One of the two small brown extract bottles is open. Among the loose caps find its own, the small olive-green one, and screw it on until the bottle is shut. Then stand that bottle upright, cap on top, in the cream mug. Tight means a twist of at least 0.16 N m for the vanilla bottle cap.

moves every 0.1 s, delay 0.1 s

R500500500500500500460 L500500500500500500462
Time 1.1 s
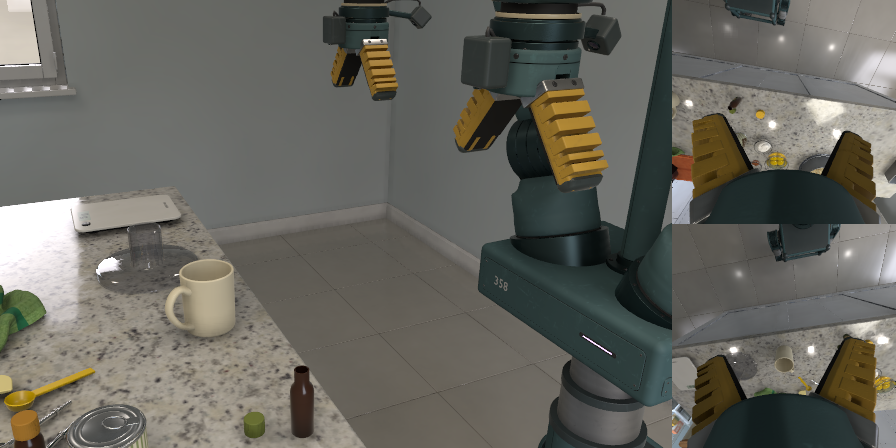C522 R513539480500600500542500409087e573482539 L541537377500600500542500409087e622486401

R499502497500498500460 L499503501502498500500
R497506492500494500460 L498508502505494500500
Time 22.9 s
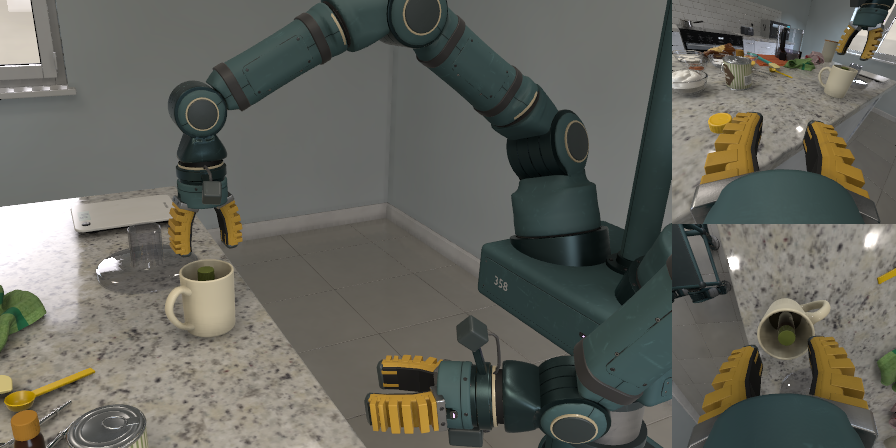C522 R458588465500600500412500452050e531509496 L517608397405514526526500596046e601528363

R521476508
R516484506
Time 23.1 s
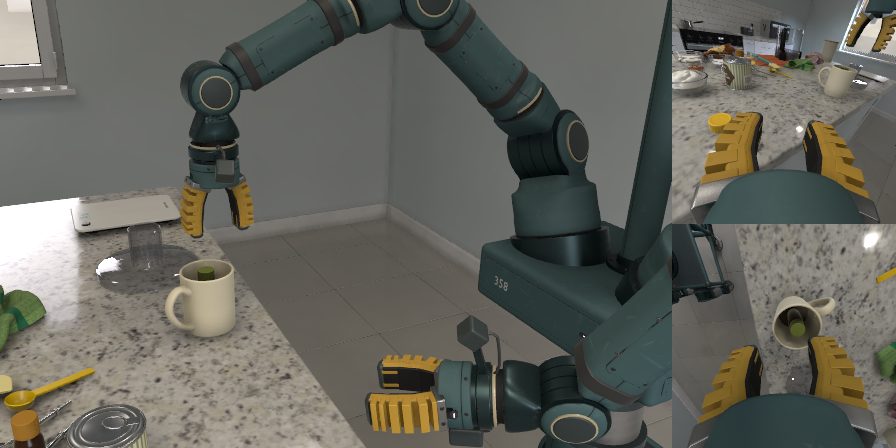C522 R463583467499600500412499452050e536504498 L517608397405514526526500596046e601528363

R511490504
R506495503
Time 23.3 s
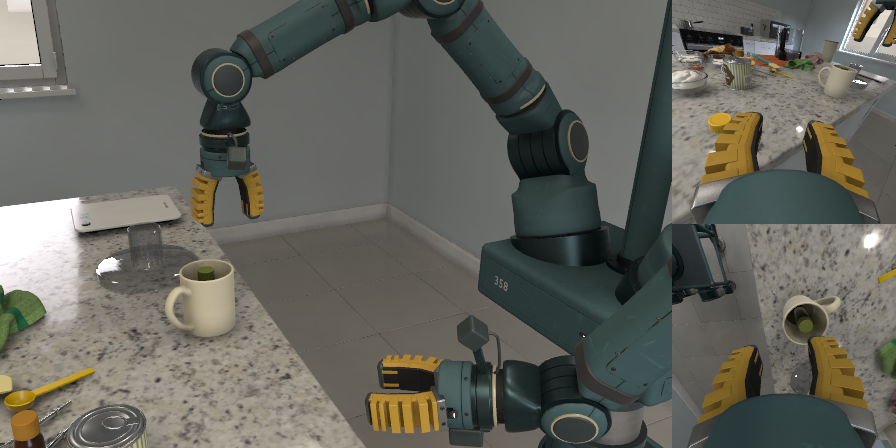C522 R465580468500600500412500452050e538501500 L517608397405514526526500596046e601528363

R502497501
hold
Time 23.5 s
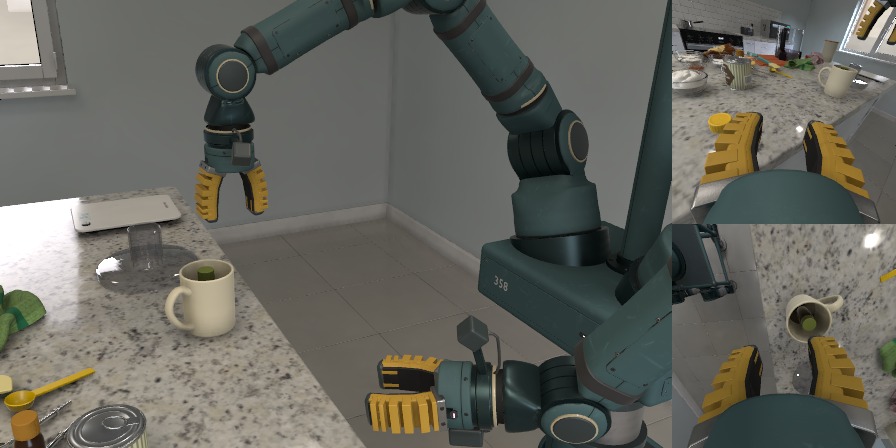C522 R466579469500600500412500452050e538501500 L517608397405514526526500596046e601528363

hold
hold
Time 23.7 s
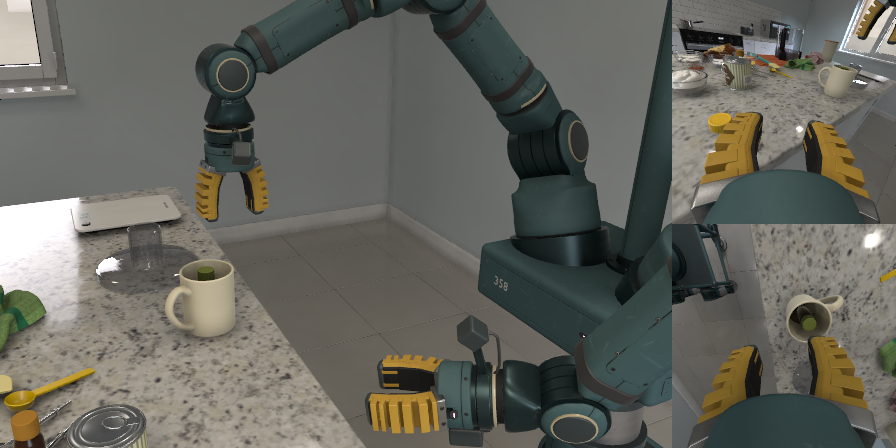C522 R466580468500600500412500452050e538501500 L517608397405514526526500596046e601528363

hold
hold
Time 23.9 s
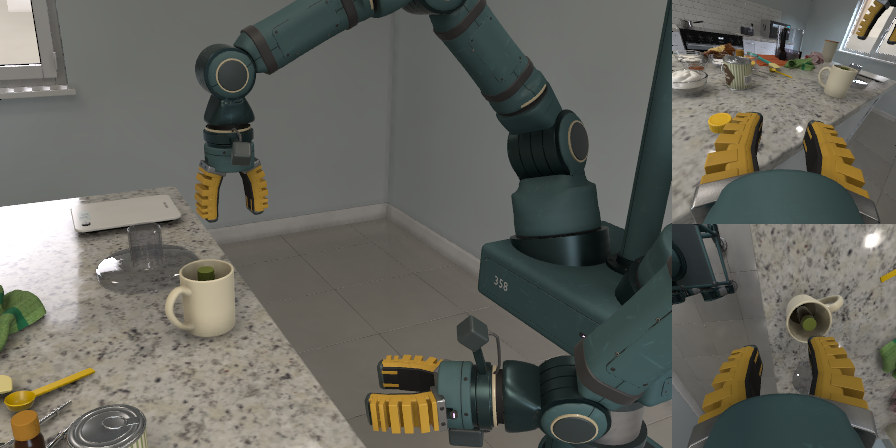C522 R466580468500600500412500452050e538501500 L517608397405514526526500596046e601528363

hold
hold
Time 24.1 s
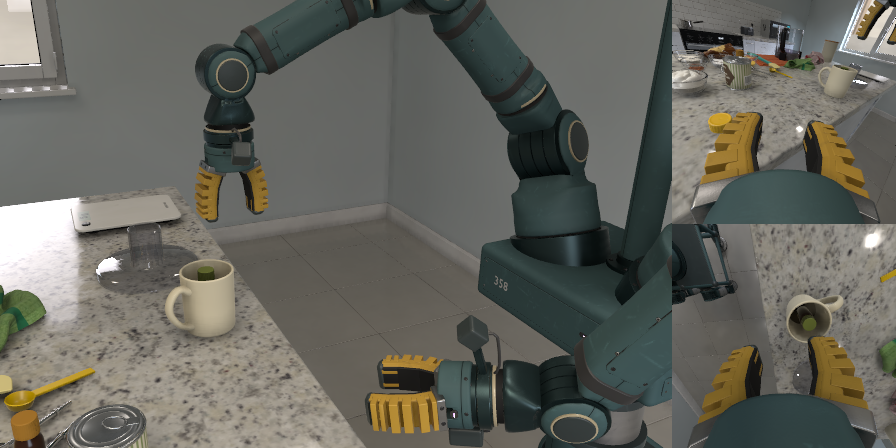C522 R466580468500600500412500452050e538501500 L517608397405514526526500596046e601528363

hold
hold
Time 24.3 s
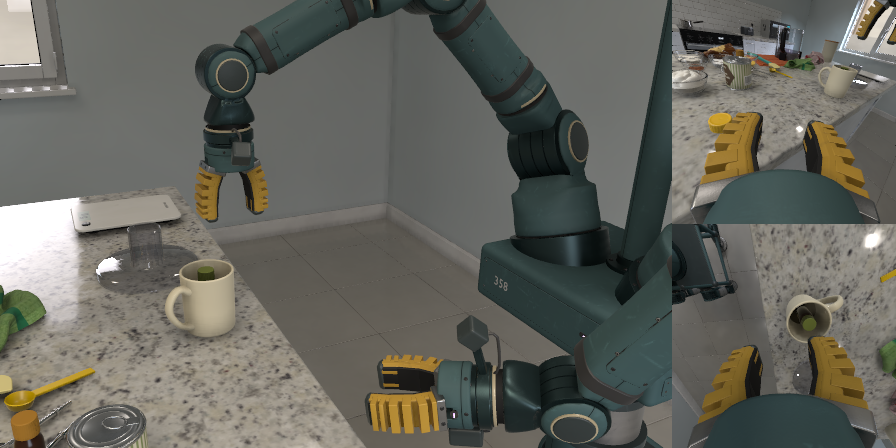C522 R466580468500600500412500452050e538501500 L517608397405514526526500596046e601528363

hold
hold
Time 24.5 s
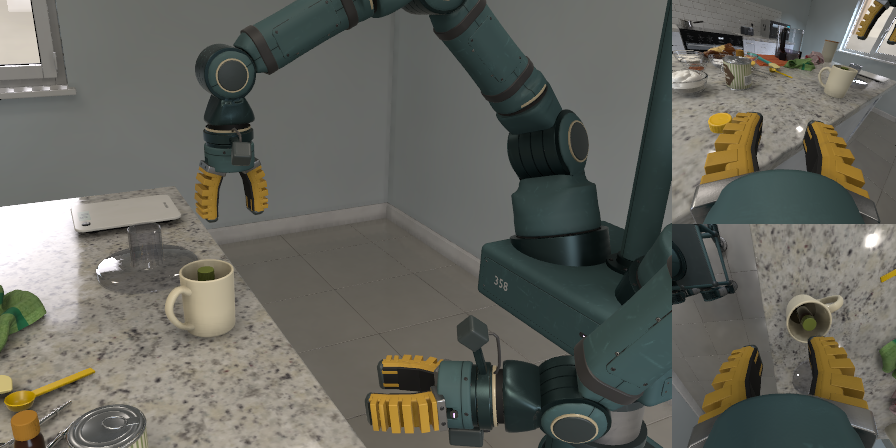C522 R466580468500600500412500452050e538501500 L517608397405514526526500596046e601528363

done
